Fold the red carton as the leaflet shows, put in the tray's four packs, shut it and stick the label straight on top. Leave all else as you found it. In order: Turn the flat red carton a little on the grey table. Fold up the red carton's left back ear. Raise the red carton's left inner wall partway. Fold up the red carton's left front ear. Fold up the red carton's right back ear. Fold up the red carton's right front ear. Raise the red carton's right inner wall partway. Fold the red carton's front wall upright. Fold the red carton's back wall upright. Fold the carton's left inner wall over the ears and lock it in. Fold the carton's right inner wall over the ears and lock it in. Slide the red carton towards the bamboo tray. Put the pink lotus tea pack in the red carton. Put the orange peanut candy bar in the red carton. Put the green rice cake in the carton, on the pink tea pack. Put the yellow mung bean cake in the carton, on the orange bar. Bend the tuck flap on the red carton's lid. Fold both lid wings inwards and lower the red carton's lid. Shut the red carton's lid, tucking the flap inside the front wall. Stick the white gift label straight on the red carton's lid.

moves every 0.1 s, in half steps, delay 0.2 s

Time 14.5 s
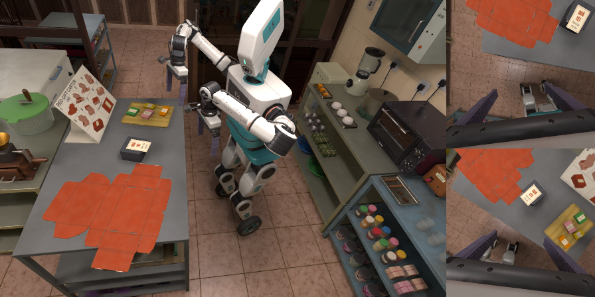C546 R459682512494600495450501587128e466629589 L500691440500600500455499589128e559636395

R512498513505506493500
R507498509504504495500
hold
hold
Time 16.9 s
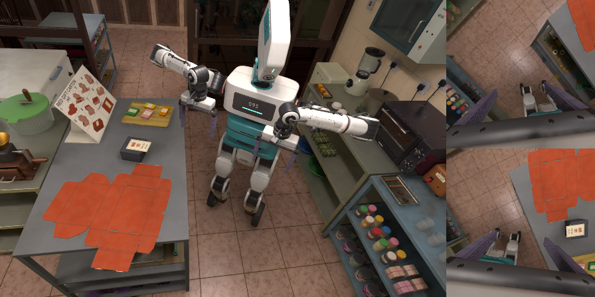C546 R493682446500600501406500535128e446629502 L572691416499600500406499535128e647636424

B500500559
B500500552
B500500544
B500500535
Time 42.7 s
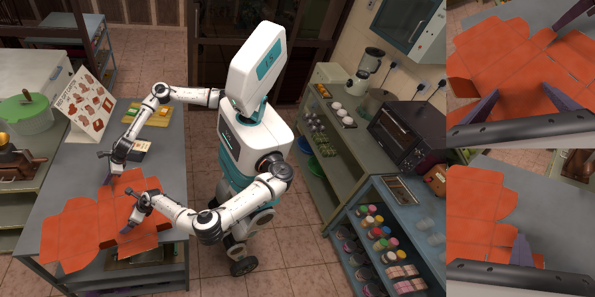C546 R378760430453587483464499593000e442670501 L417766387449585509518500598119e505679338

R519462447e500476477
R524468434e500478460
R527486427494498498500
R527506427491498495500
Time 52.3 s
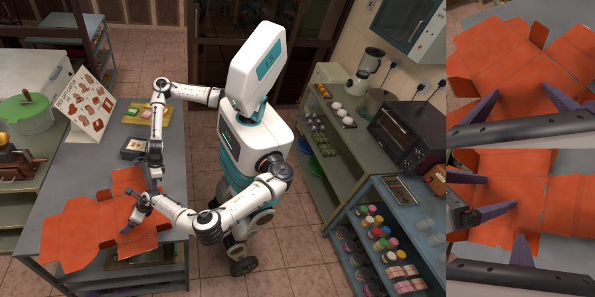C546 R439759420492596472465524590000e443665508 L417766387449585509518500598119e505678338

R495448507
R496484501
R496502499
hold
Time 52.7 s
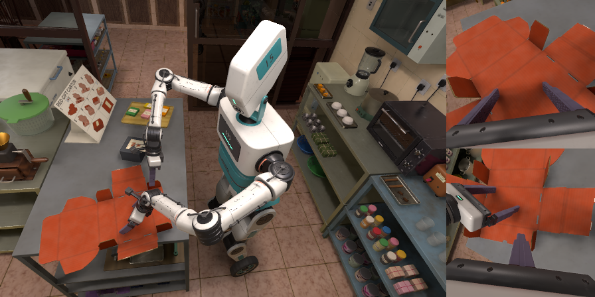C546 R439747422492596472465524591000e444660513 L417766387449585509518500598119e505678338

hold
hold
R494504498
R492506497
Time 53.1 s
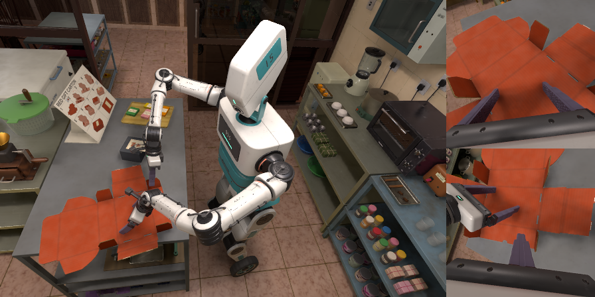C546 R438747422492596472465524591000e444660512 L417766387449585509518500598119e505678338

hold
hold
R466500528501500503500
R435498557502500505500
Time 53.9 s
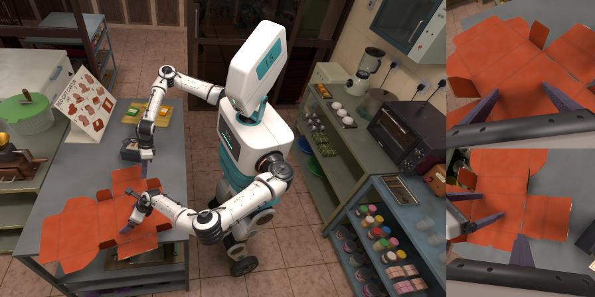C546 R419748439487596475464519591000e448660524 L417766387449585510518500598119e505678338

R403522586508502507500e513508530
R407522581505500508500
R420530569505500508500
R440542555
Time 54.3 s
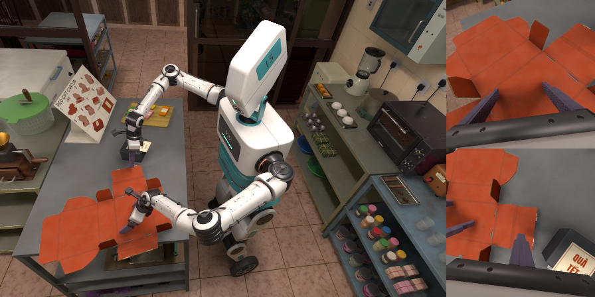C546 R402751456482596479463514592000e450664531 L417766387449585510518500598119e505679338

R463554531503502503500
R484564509
R499556491
R505536481e490506480
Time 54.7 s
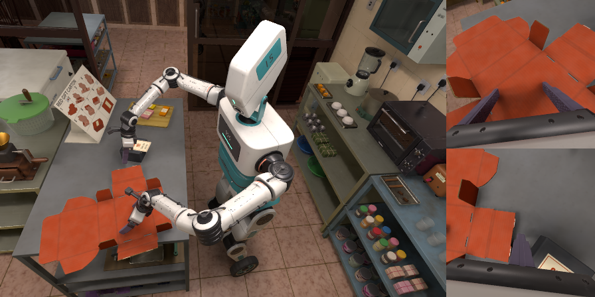C546 R393762463480596481464511593000e450669531 L417766387449585509518500598119e505679338

R508512473498500499500
R506492472494500498500
R506474477
R506458477
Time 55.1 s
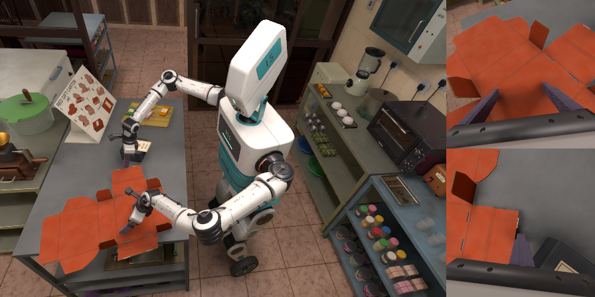C546 R395765459480596479464512593000e449670528 L417766387449585509518500598119e505678338

R510444465
R514436456
R518436445e496464482
R521440437
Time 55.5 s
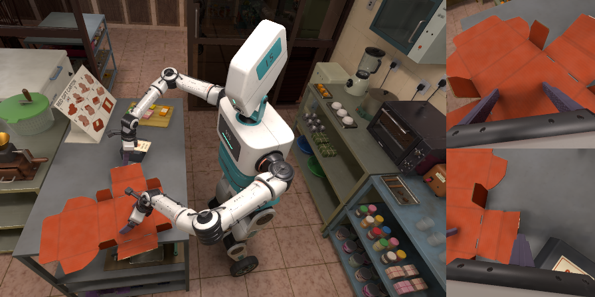C546 R398751452480596479464513592000e449665528 L417766387449585509518500598119e505678338

R524446428
R526454422
R529468419
R531478415e488480440
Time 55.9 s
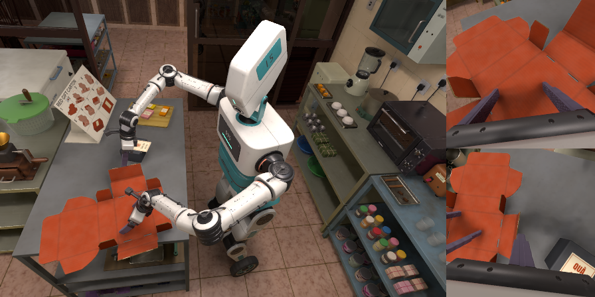C546 R403739437480596479464513592000e447659520 L417766387449585509518500598119e505679338

R531492413e488486434
R531504415e490494433
R523514430e493502442
R519518454e497504463
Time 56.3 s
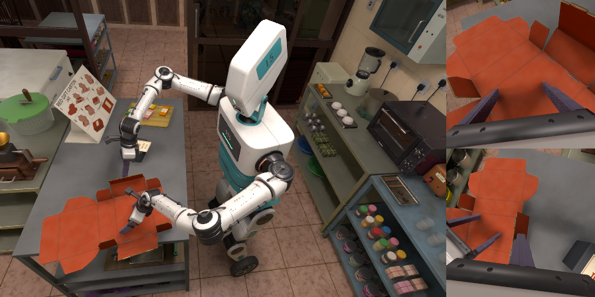C546 R410737421480596479464513592000e444656506 L417766387449585509518500598119e505678338

R520518509e500500511
R523516561
R524514585501500498500
R526514586503500499500
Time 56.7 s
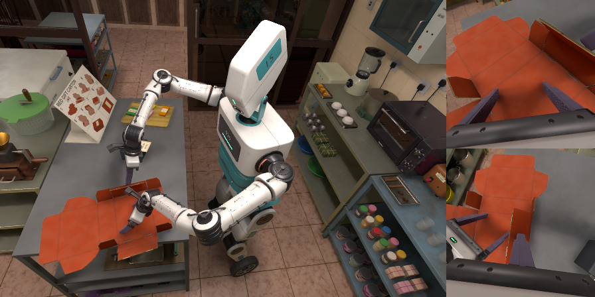C546 R416740425480596479464513592000e444655507 L417766387449585509518500598119e505678338

R525512584
R524512585503498499500e527500578
R526514588504500499500
R523512578
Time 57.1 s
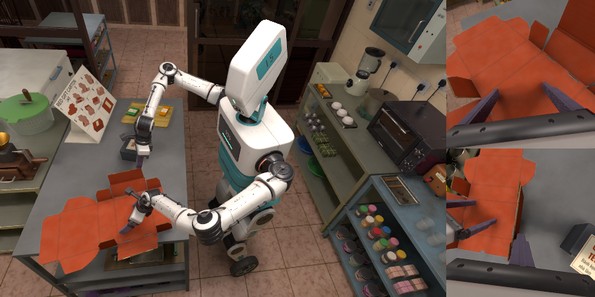C546 R421742441480596480464512592000e449656525 L417766387449585509518500598119e505678338

R513510547503500499500
R503506516
hold
hold
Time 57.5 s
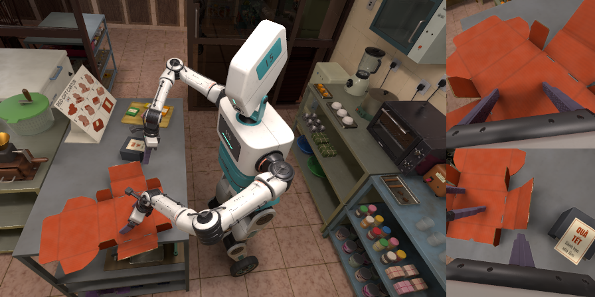C546 R425743452479596481464511593000e454657536 L417766387449585509518500598119e505678338

hold
R533516486507500498500
R571532475512500496500
R587538470515498495500e470490430
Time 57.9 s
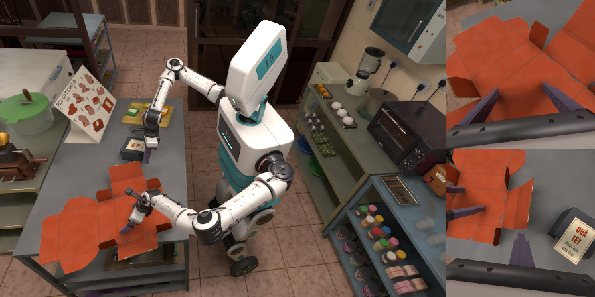C546 R428744451480596483464509593000e453657533 L417766387449585509518500598119e505678338

R581538470515498495500e470494425
R562542463510500495500e472508420
R543544458506500496500
R516536461
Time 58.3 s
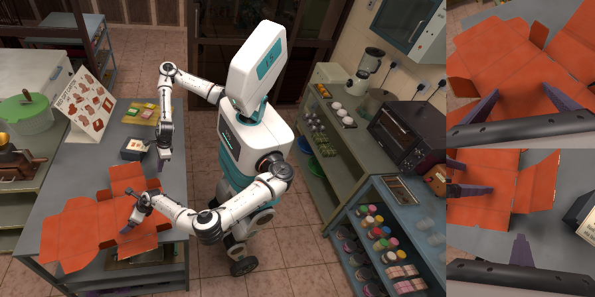C546 R446753444482598493464501593000e446657517 L417766387449585509518500598119e505678338

R494524468501500498500
R478504477
R470484483
R461474484
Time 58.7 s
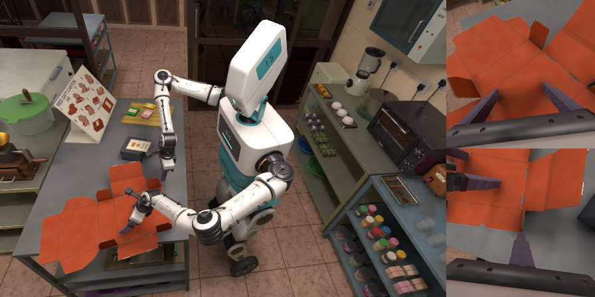C546 R447757438484599494464499593000e444659508 L417766387449585509518500598119e505678338

R455472484
R447476481
R444482480
R444492480e500492489
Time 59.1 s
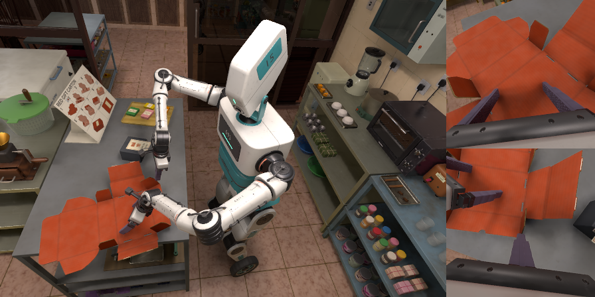C546 R440751434485599494464500593000e444657508 L417766387448585509518500598119e505679338

R444500480498500499500
R444508480500500494500
R447514481500500487500
R449516482499500485500
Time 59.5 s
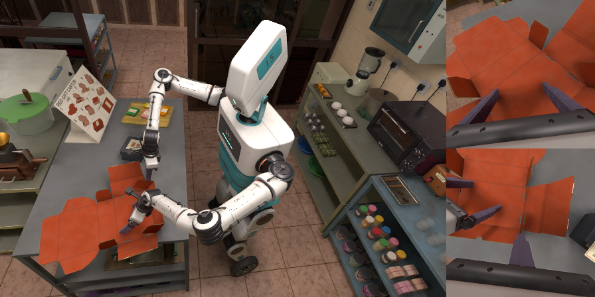C546 R428749429488599494464501593000e444657505 L417766387449585509518500598119e505679338

R449518482499498485500
R448516479501498485500
R452514480501500485500
R468510488499500491500
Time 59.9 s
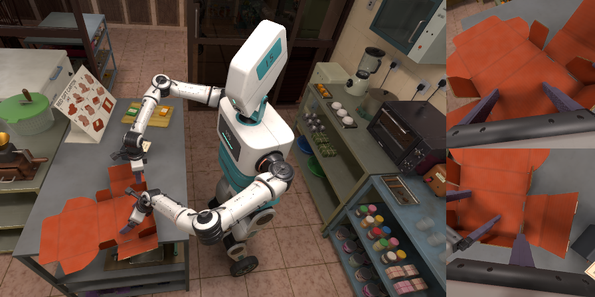C546 R419751426498600494463505593000e442663499 L417766387449585509518500598119e505678338

hold
hold
hold
L508498501
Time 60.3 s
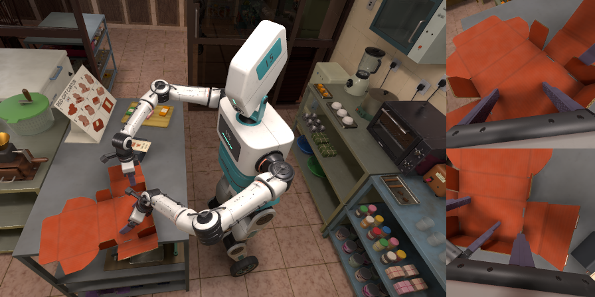C546 R416751424502600493464507593000e442665496 L417766387449585509518500598119e505678338

L510460502498498493500e502462494
L513430505500492494500e499448496
L524428511502482490500
L535440515501474485500
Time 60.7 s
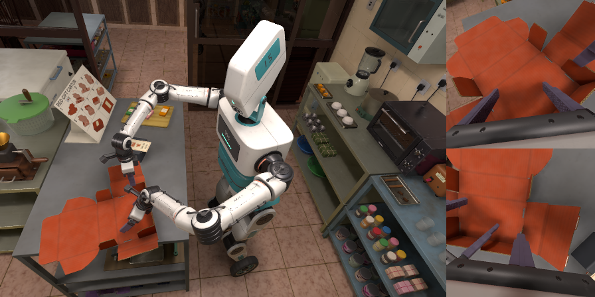C546 R416751424502600493464507593000e442665496 L419758388451587508515500599119e505672337

L540448519502468484500
L546460521502466482500
L549472522502466482500
L551488523500466481500e484480526
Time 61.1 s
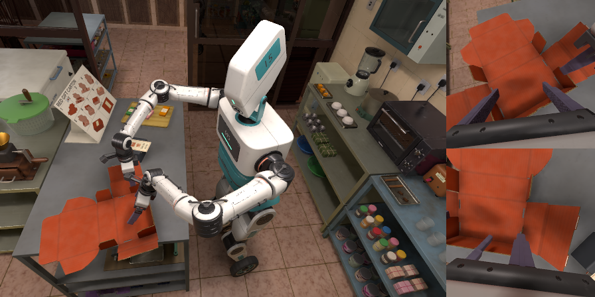C546 R416751424502600493464507593000e442665496 L429746392463593498489498599119e503664339

L549498522502468482500e484484526
L544510518502472484500
R499506502 L535516515500478487500
L522528510500486494500
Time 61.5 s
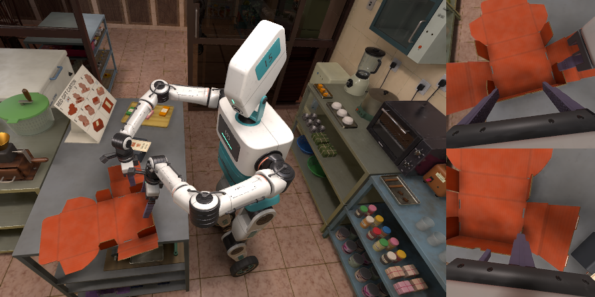C546 R416751424502600493464507593000e442665496 L439745396474596492468499595119e501661344

R499504502 L508536501
R497500501 L503536497
R492492499 L504532495
R476476491499500504500e502484490 L504534495
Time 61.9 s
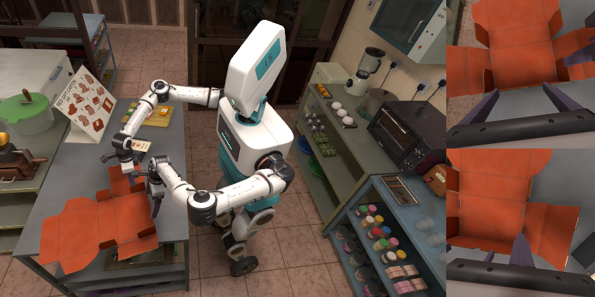C546 R415751424502600493464507593000e442665496 L441750397476597490462500593119e499664345

R455464484498500510500
R427474473496500522500
R406490466493500531500
R397496463491500537500e502500477
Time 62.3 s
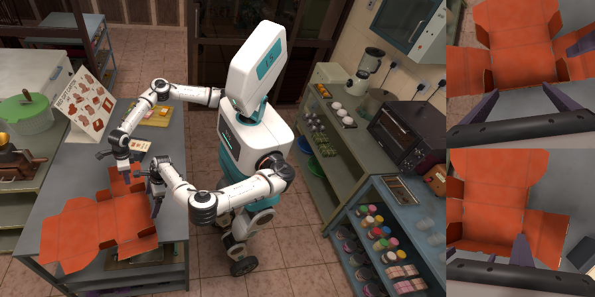C546 R404745420490599491463505593000e442662493 L441750397475596490462500593119e500664345

R395498462490502539500e503500475
R397502463491502537500e503508469
R404510465491500531500e503522469
R423526472494500523500e502530465
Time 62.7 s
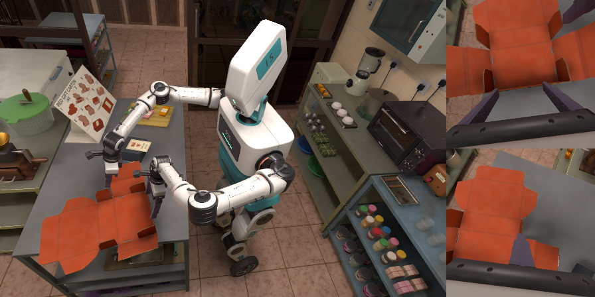C546 R385744413467593485463501593000e443663486 L441750397475596490462500593119e500664345

R442542479497500514500
R457554482
R471558487
R491542497499500502500
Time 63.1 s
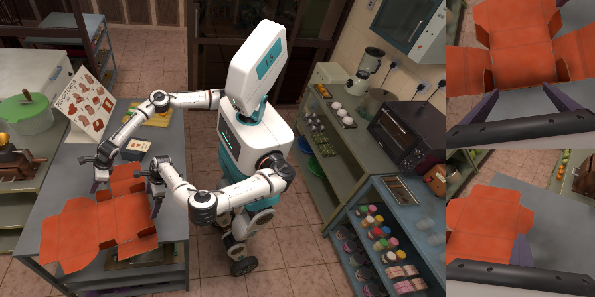C546 R371753408457589483463500593000e444672478 L441750397475596490462500593119e499664345

R509518503
R523494508
R530482511
R538478514
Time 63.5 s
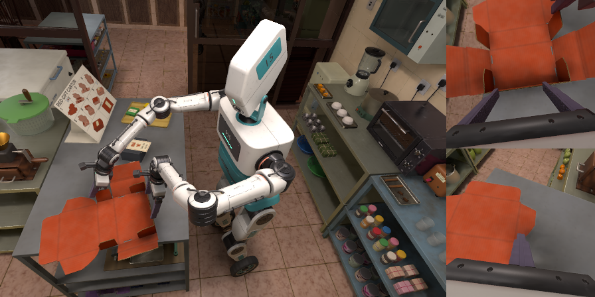C546 R373755409456588482463500593000e444673479 L441750397475596490462500593119e500664345

R544480514e495462537
R548486515e497462531
R549490518
R550498520
